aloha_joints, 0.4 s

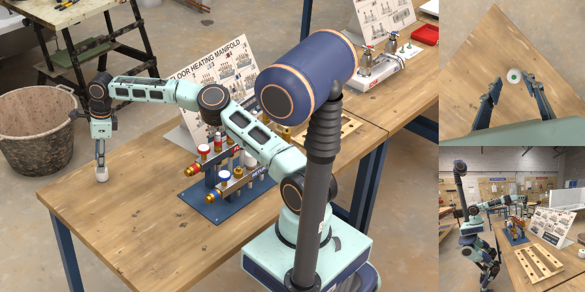R joints 8 77 72 44 -65 80 -27, 713 187 84, 7 12 -99, 87 -50 0, 55. Torso joints 323. Base. Camera -567 875 1253, 57 -54 -62, -69 -72 0
[0.136, 1.349, 1.258, 0.770, -1.127, 1.395, -0.469, 0.40, 0.323, 0.000, 0.000, 0.000]

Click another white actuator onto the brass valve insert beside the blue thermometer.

[0.141, 1.396, 1.266, 0.765, -1.164, 1.366, -0.476, 0.40, 0.322, 0.000, 0.000, 0.000]
